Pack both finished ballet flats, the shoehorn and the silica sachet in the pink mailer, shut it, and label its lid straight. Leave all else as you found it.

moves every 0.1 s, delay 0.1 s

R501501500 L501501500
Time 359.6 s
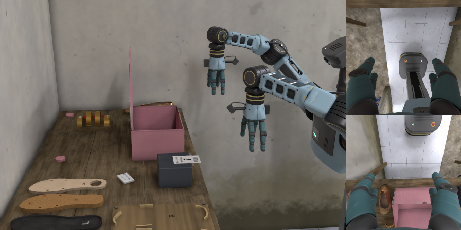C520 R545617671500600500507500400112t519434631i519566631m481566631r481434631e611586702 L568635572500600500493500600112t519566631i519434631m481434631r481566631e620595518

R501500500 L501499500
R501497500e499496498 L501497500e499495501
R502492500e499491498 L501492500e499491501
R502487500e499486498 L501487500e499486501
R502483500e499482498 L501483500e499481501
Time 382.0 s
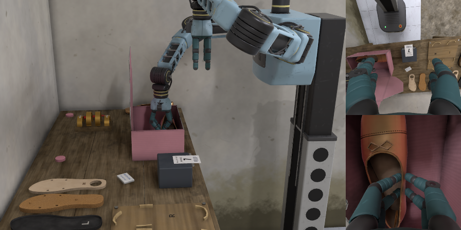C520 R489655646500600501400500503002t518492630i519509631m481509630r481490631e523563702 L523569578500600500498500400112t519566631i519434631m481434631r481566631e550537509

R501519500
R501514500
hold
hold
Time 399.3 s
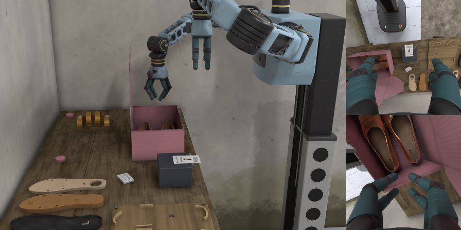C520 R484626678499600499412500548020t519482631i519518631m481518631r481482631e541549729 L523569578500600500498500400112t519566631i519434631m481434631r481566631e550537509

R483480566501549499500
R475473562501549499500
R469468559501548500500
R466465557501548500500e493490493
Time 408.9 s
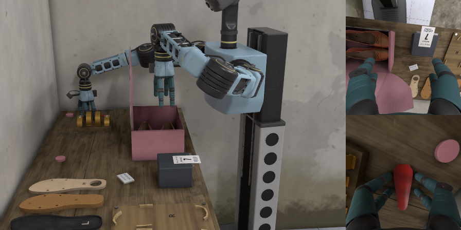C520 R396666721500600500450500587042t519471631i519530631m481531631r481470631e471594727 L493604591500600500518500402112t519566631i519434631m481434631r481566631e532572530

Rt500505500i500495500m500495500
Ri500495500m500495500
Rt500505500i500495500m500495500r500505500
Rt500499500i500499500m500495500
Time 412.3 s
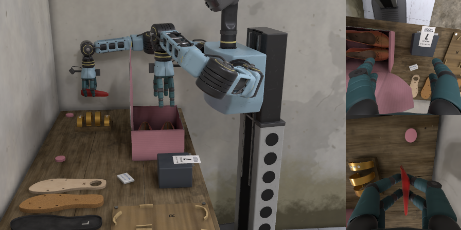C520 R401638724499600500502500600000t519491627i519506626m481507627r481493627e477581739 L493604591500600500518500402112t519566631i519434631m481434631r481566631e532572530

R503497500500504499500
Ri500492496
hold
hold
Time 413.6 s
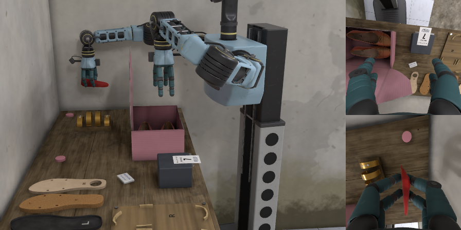C520 R402625724500600500506500600000t519491627i519506626m481507627r481493627e477567739 L493592591500600500518500402112t519566631i519434631m481434631r481566631e532560530

R501476499e499474498 L501476500e499474501
R501475499e499473498 L501476499e499474501
R501474500e499473498 L502474499e499473500
R502473500e499471498 L502473499e499472500
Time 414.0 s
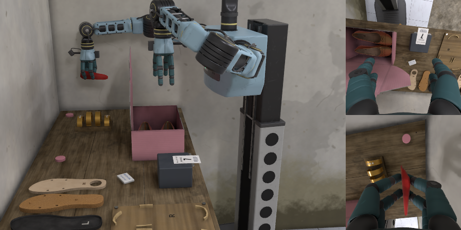C520 R402617724500600500506500600000t519491627i519506626m481507627r481493627e477559739 L493583591500600500518500402112t519566631i519434631m481434631r481566631e532551530

R502472500e499471498 L501473500e499471501
R502473499e499472498 L501474500e499472501
R501474499e499473498 L501476500e499473501
R501479499e498474498 L501479499e500474500
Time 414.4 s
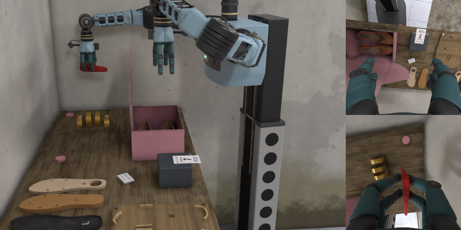C520 R402607724500600500506500600000t519491627i519506626m481507627r481493627e477549739 L493574591500600500518500402112t519566631i519434631m481434631r481566631e532542530

R501485500e499480498 L502486499e500480499
hold
hold
L501500500
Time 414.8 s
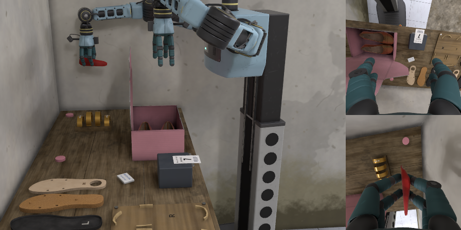C520 R402602724500600500506500600000t519491627i519506626m481507627r481493627e477544739 L493569591500600500518500402112t519566631i519434631m481434631r481566631e532537529

hold
hold
hold
hold
R502500499 B496504497
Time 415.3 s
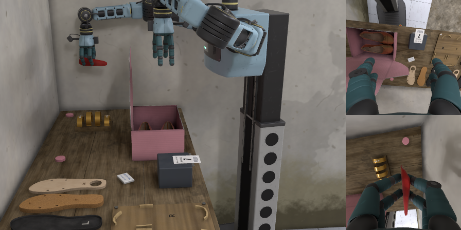C520 R402602724500600500506500600000t519491627i519506626m481507627r481493627e477544739 L493569591500600500518500402112t519566631i519434631m481434631r481566631e532537529

B487512490
B476522481
B467531473
Rm500484491 B460538467
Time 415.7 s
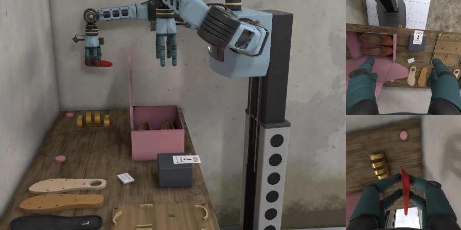C520 R414603727500600500511500599000t519491627i519506626m481507627r481493627e492544738 L499569590500600500514500401112t519566631i519434631m481434631r481566631e537537525

B455543463
B453545462
B454544463
B458540465
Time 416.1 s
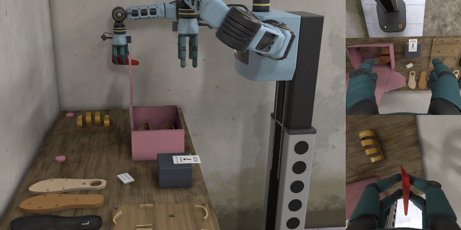C520 R447602728500600500521500598000t519491627i519506626m481507627r481493627e523544731 L516569583500600500503500400112t519566631i519434631m481434631r481566631e546537516

B464534470
B472527477
B482517486
B492507494
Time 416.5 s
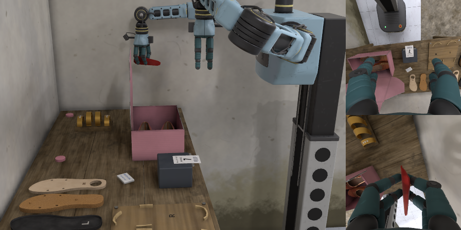C520 R467602728500600500528500596000t519491627i519506626m481507627r481493627e543545725 L527569578500600500496500400112t519566631i519434631m481434631r481566631e551537510

hold
hold
hold
hold
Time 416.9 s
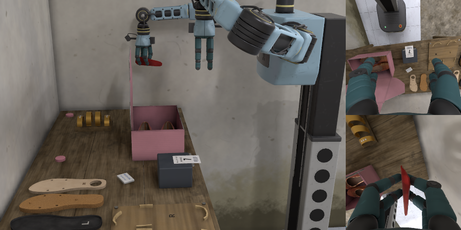C520 R466603729500600500528500596000t519491627i519506626m481507627r481493627e544544725 L525569579500600500496500400112t519566631i519434631m481434631r481566631e551537510

hold
hold
hold
hold
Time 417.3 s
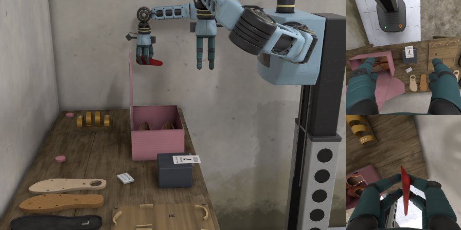C520 R467602728500600500528500596000t519491627i519506626m481507627r481493627e544544726 L526569578500600500496500400112t519566631i519434631m481434631r481566631e551537509

hold
Rt500503499
hold
hold
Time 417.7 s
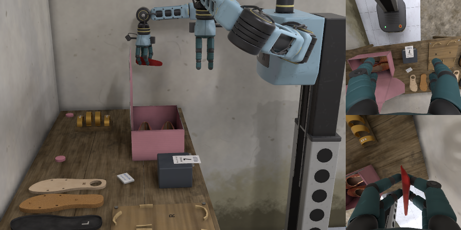C520 R467602728500600500528500596000t519491628i519506626m481507627r481493627e544544726 L526569578500600500496500400112t519566631i519434631m481434631r481566631e551537509

R505505489498500501500
R510514475495501502500t500504498
R517524459491502503500
R522530447489503504500
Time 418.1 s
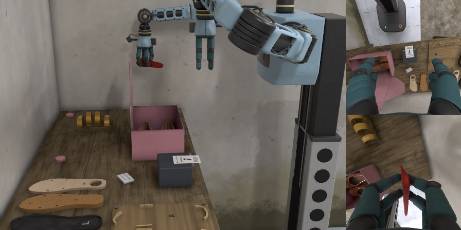C520 R469606722498600496529505596000t519491627i519506626m481507627r481493627e547545729 L526569578500600500496500400112t519566631i519434631m481434631r481566631e551537509

R525534440487503505500
R526535436486503505500
R526536435486503505500
R525535434485503505500e509511507
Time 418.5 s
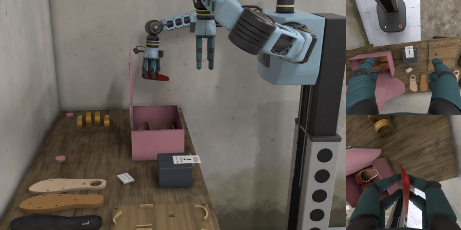C520 R477617702492598482531520593000t519491627i519506626m481507627r481493627e553550734 L526569578500600500496500400112t519566631i519434631m481434631r481566631e551537509

R521533433485503505500e504509503
R516530431485503505500
R509525428485503505500
R502521426486503505500
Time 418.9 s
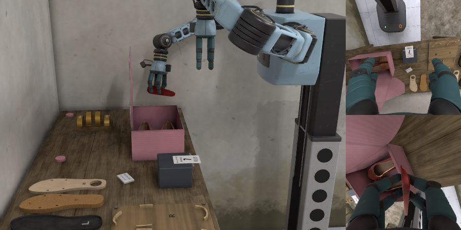C520 R483628679486593467533536587000t519491627i519506626m481507627r481493627e553553734 L526569578500600500496500400112t519566631i519434631m481434631r481566631e551537510

R497522430487503505500
R494528438489502504500
R494536452492502503500
R494543466495501502500e477518476
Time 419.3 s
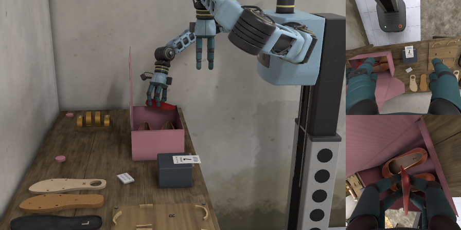C520 R481636657482588456534548581000t519491627i519506626m481507627r481493627e545558727 L526569578500600500496500400112t519566631i519434631m481434631r481566631e551537510

R495542478
R496536486t500503499
R497529491
R497524493
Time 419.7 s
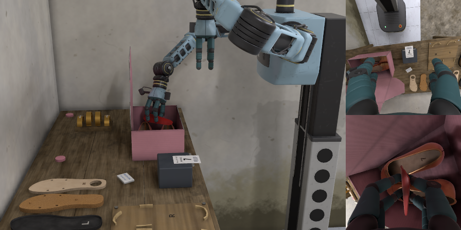C520 R480648651481587454534550580000t519491628i519506626m481507627r481493627e540564721 L526569578500600500496500400112t519566631i519434631m481434631r481566631e551537509

R498517495
R499510497
hold
Rm500484490
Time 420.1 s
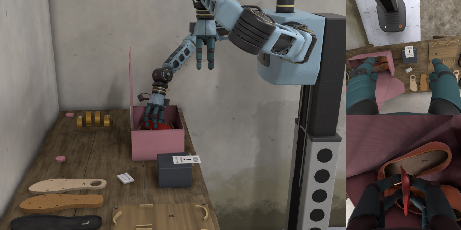C520 R479653650481587454534550580000t519491628i519506626m481507627r481493627e539566719 L526569578500600500496500400112t519566631i519434631m481434631r481566631e551537509

hold
Rr500515492
Rt500503499i500496498m500488494r500510495 L499504499500501500500t500493500i500507500m500507500r500493500
Rt500501500i500499500m500497499r500503499 L491516496500505501500t500488500i500512500m500512500r500488500
Rt500499500i500501500m500501500r500499500 L482531492501509501500t500488500i500512500m500512500r500488500
Rt500497500i500503500m500503500r500497500 L473546488501514502500t500489500i500511500m500511500r500489500
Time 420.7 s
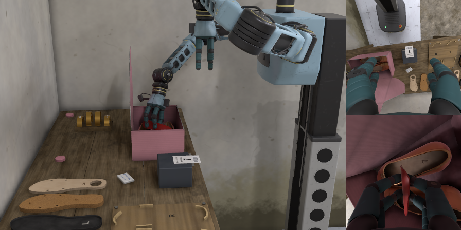C520 R479653650481587454533550580000t519490628i519506627m481507628r481492628e539566719 L525572578500600500493500400098t519557631i519442632m481442632r481558631e551539509

Rt500494500i500506500m500506500r500493500 L468555485501516502500t500489500i500511500m500511500r500489500
Rt500490502i500512502m500512502r500488502 L465560484501518503500t500489500i500511500m500511500r500489500
Ri500512504m500511503r500489503 L464561483501518503500t500489500i500511500m500511500r500489500
Rt500494502i500510503m500509502 L463561484501518503500t500491500i500511500m500511500r500489500e501522497
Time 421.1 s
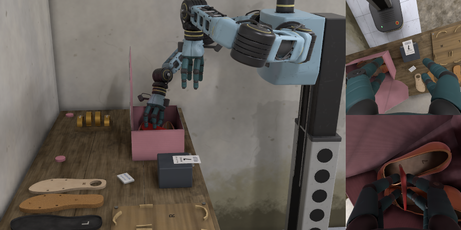C520 R479653650481587454534550580016t519482629i519514628m481516629r481484629e539566719 L514589573499600502475501403072t519543631i519455631m481455631r481545631e552548506

R502498501i500507503m500505502r500495502 L463560484501518503500t500496500i500504500m500504500r500496500e500520498
R504489504t500498501i500508503m500503501r500497501 L463561484501518503500t500497500i500504500m500504500r500496500e497519502
R506476508i500509503 L463561484501519504500t500496499i500505499m500505499r500495499e495517504
R509460513i500508502 L462560486501519504500t500489498i500517497m500517497r500483497e492520508
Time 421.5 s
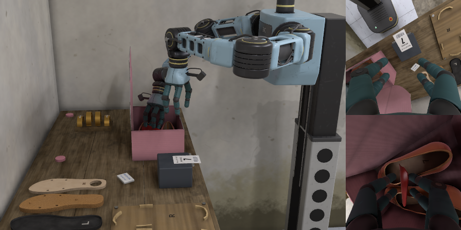C520 R479651650481587454533550580026t519478631i519521631m481522631r481478631e540564721 L501609567497600504455502411058t519537631i519462631m481462632r481538631e551555507

R513449518500501500500i500502500 L460559488501519504500t500495499i500507499m500507499r500493499e488519512
R517442526501506499500t500499500i500499499 L457557491501518504500t500503500i500497500m500497500r500502500
R518441534502512497500 L454556495501518504500t500506501r500507501
R516442543504521494500 L451553499501518504500i500494501m500494501r500506501
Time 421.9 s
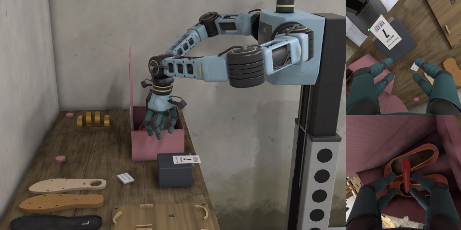C520 R483634657479587455536549579031t519477631i519524631m481522631r481477631e549555731 L487629563496600506437502422048t519533630i519468630m481468630r481531630e546562512

R514446549505528492500 L450551502501518504500
R513449554506533491500 L451548504501518504500
R510450555506536491500e532485516 L455544504501516504500
R501450553507538490500e519484508 L464535504501513503500
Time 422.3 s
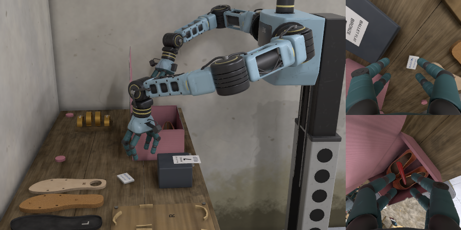C520 R487616674474591468563541566030t519477631i519523631m481522631r481477631e562550739 L471646564495599509422502437055t519535631i519464631m481464631r481535631e537571526

R487452548507540490500e500481498 L474525502501509503500
R466459537507541489500e473478483 L485514501
R448466525507540490500e453475469 L493507500500502502500
R438473515507537491500e441474456
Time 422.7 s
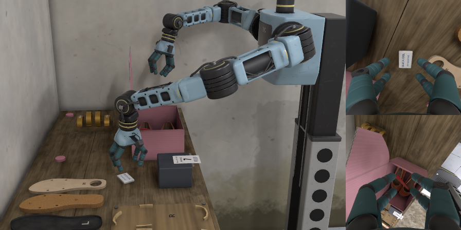C520 R481601690474596487590529533030t519477631i519523631m481522631r481477631e558543736 L462654565494599511416501446055t519535631i519464631m481464631r481535631e534575535

R438477509507533492500
R449482505506526494500
R464487503504519496500
R481493501503511499500
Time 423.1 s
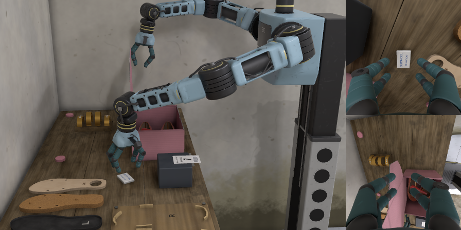C520 R462594693482598502598518500030t519477631i519523631m481522631r481477631e542538721 L461654565493599510416500446055t519535631i519464631m481464631r481535631e534575535

R492497501
R498499500501502501500
hold
hold
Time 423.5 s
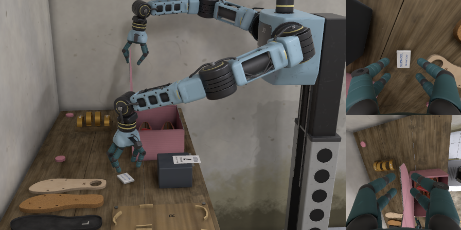C520 R458592694483598505598517494030t519477631i519523631m481522631r481477631e540537718 L462654565493599510416500446055t519535631i519464631m481464631r481535631e534575535

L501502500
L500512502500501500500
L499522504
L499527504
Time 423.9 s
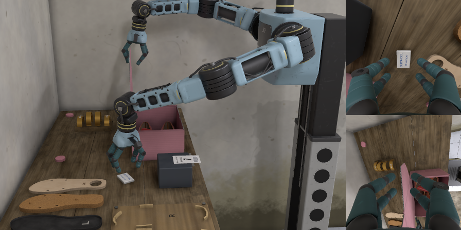C520 R458592693483598505598517494030t519477631i519523631m481522631r481477631e540537718 L461656565493599510416500446055t519535631i519464631m481464631r481535631e534576537

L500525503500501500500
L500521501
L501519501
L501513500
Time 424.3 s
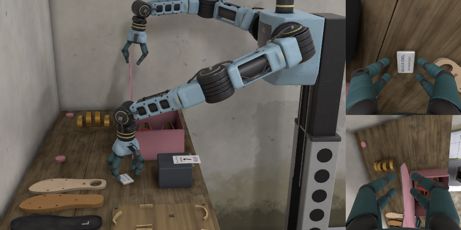C520 R458592694483598505598518494030t519477631i519523631m481522631r481477631e540537718 L461664566494599511415500447055t519535631i519464631m481464631r481535631e533580544

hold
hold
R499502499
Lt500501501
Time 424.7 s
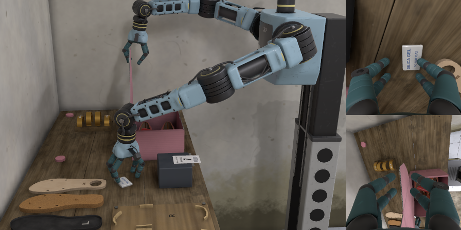C520 R458592694483598505598518494030t519477631i519523631m481522631r481477631e539537718 L460665566493599509415499447054t518535630i519464631m481464631r481535631e533581545

hold
L503501499t500502502
L503491499
L502481495
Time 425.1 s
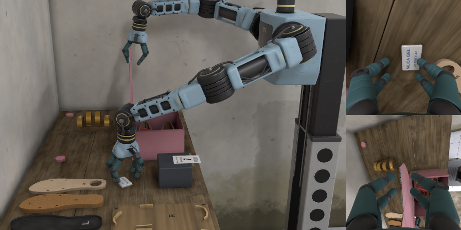C520 R458592694483598505598518494030t519477631i519523631m481522631r481477631e539538718 L460664566493599509415498447054t518535631i519464631m481464631r481535631e533580544

L500473488501498499500
R503499499 L499472482501497500500e500482479
L499477481t500499499
L499485485501498500500
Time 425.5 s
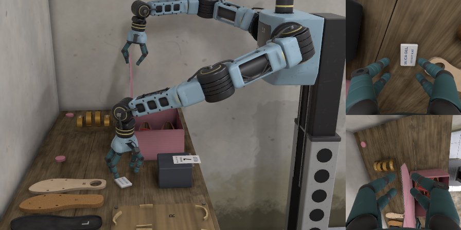C520 R458592694483598505598517494030t519477631i519523631m481522631r481477631e540537719 L460657562493599510416499445056t518536632i519464631m481464631r481535631e534575536

L500493491
hold
hold
hold
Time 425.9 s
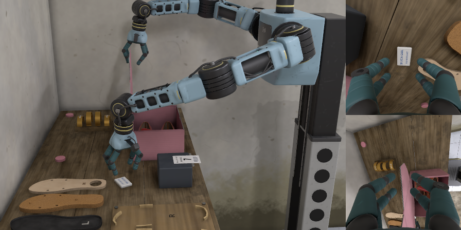C520 R458592694483598505598517494030t519477631i519523631m481522631r481477631e540537719 L459654559493599511417500444055t518535631i519464631m481464631r481535631e534574535

hold
hold
L502512499500502500500
L502523498500503500500
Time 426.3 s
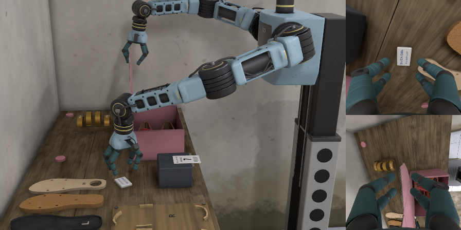C520 R458592694483598505598518494030t519477631i519523631m481522631r481477631e540537719 L459654559493599511417500444055t518535631i519464631m481464631r481535631e534575536

L502529498500503500500
L501526499
L501522500
L501519500499501501500
